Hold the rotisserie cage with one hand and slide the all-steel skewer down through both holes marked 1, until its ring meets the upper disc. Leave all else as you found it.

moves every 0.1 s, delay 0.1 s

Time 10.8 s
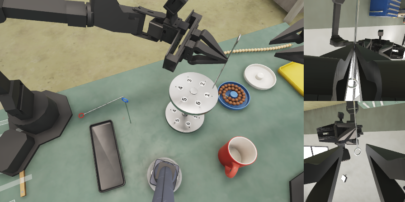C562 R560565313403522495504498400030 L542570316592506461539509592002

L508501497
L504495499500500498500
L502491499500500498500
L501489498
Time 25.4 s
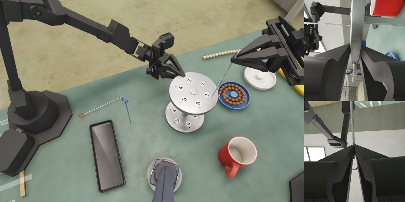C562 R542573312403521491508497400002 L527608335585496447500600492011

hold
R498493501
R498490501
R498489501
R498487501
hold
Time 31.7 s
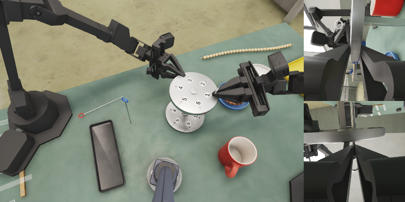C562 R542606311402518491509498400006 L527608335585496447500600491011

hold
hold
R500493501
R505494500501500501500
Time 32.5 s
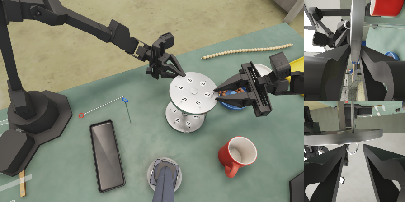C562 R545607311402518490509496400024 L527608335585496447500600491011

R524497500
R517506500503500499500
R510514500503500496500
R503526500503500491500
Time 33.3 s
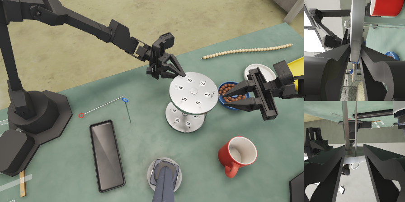C562 R553620311406533491508497400024 L527608335585496447500600491011

R491536501503500487500
R486529501502500490500
R481522501502500493500 L501495502
R477515501502500496500
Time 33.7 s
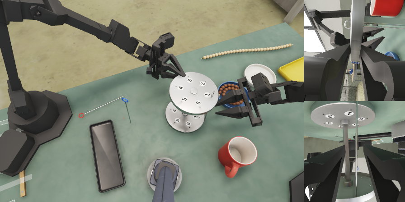C562 R550633311412547492508497400024 L527608335585496447500600491011

R475508502
R477502503502500500500
R481499503
R486497504
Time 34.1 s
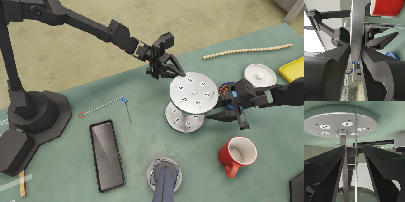C562 R544637310414550491508497400024 L527608335585496447500600491011

hold
hold
hold
R501494502501501501494
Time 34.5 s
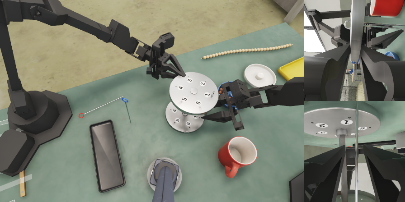C562 R542637310414550491508498400024 L527608335585496447500600491011

R505493500
R507493498
R508491498
hold
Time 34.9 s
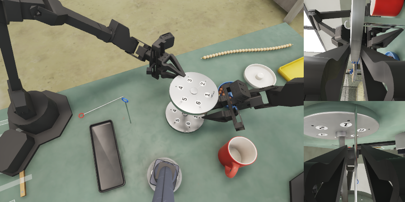C562 R543638310414551492507496400018 L527608335585496447500600491011

hold
hold
hold
R500490502502499502482
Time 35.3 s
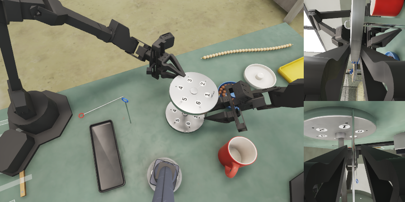C562 R544638309414551492507496400018 L527608335585496447500600491011

hold
hold
hold
R498491501504499502500
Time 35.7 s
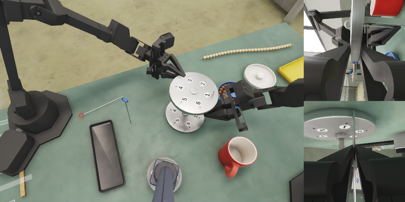C562 R545638309414550492507495400002 L527608335585496447500600491011

hold
R497488500
R496483501
R495479501
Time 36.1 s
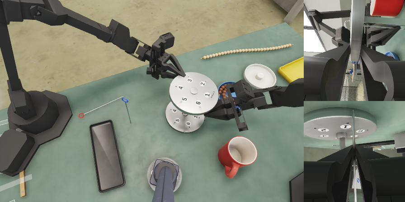C562 R545637310414550492506495400002 L527608335585496447500600491011

R494476502
R494478503
R494481502
hold
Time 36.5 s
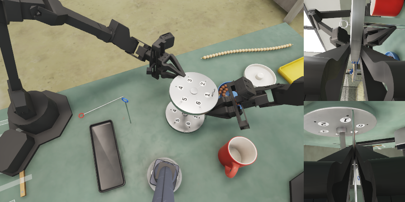C562 R544635310414550492506494400002 L527608335585496447500600491011

hold
hold
R491488503
R487490505
R485492505
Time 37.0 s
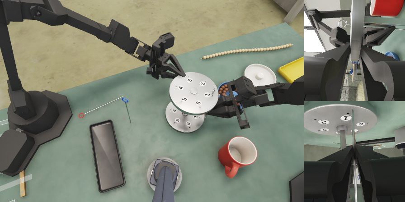C562 R544634310414550492507496400002 L527608335585496447500600491011

R485496505
R488498504
R491498503
R494497503
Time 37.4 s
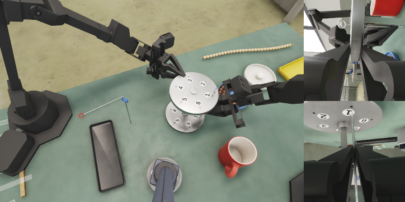C562 R541634311414550492508497400002 L527608335585496447500600491011

R495497503
hold
hold
hold
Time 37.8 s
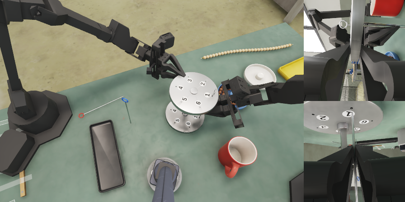C562 R541635311414550492508497400002 L527608335585496447500600491011

R499497503
R502500503
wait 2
R501498502
hold
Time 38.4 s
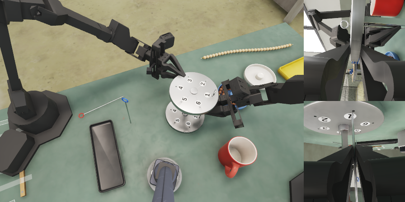C562 R541636311414550492508499400002 L527608335585496447500600491011

hold
R499497500
R498497499
R497497498
R496497497
hold
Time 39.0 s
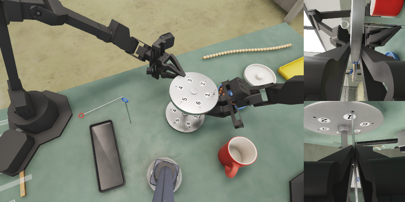C562 R541636311414550492508498400002 L527608335585496447500600491011

hold
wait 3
R497500497
R497503497
hold
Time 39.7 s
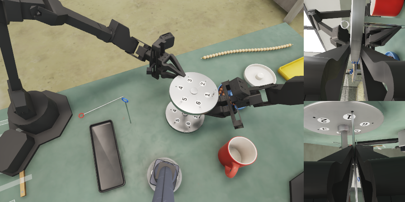C562 R541636311413549493507498400002 L527608335585496447500600491011

hold
hold
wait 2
R497501497
R497503497
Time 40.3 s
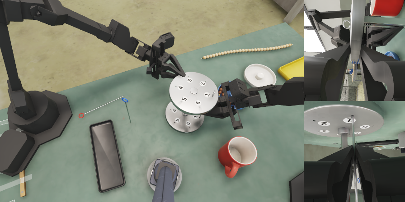C562 R541637311413549493507498400002 L527608335585496447500600491011

R497504497
R497504497
hold
hold
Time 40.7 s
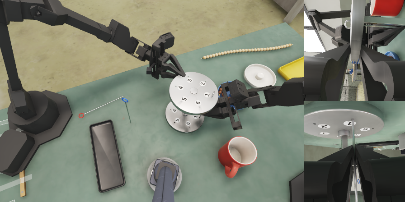C562 R541638311413549493507498400002 L527608335585496447500600491011

hold
R498494502501500501500
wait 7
R498494502501500501524 L501495501503499497530
hold
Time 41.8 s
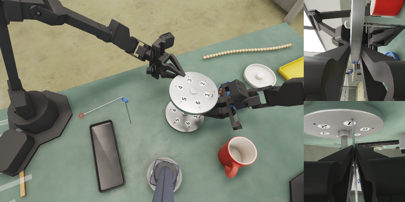C562 R541638311413549493507498400003 L527608336585496447500600492011

hold
hold
hold
hold
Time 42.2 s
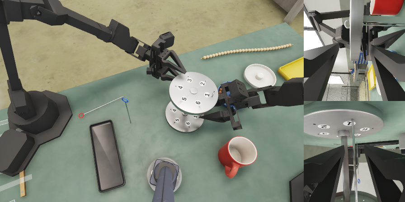C562 R541638311413549493507498400026 L527608336585496447501600493041

R500494502 L500495502
R506497501501499500500 L495494505
R514499500 L488493509
R525497501 L480491515
R533492503 L474487518
R536484505502500502500 L472483518
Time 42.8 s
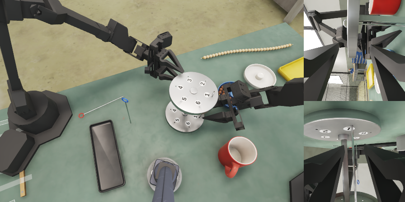C562 R545640311414550492508497400026 L524609338585496447500600493041

R535477505 L473481515
R531475504503500502500 L475482513502500497500
R526476502 L478483511
R520479501 L482484510
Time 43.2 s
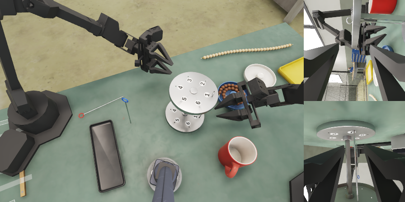C562 R556636312413550493507497400026 L516608344585496448500600493041

R514483500 L486485507
R508486500 L491487504502501497500
hold
hold
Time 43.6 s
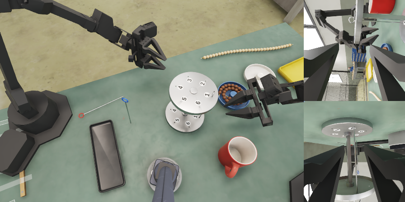C562 R561633312413550492507498400026 L512607347585496448501600493041

hold
R500492501
hold
hold
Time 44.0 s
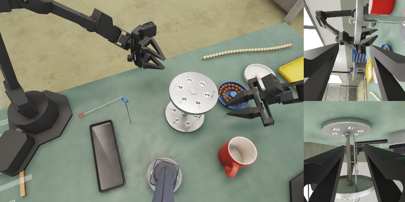C562 R561633312414550492508498400026 L512607346585496447501600493041

hold
hold
hold
hold
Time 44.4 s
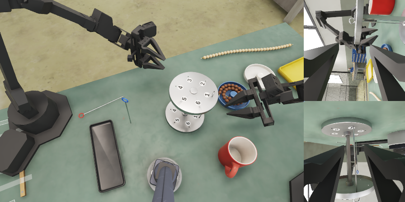C562 R561633312413550492508498400026 L512607346585496447501600493041

done
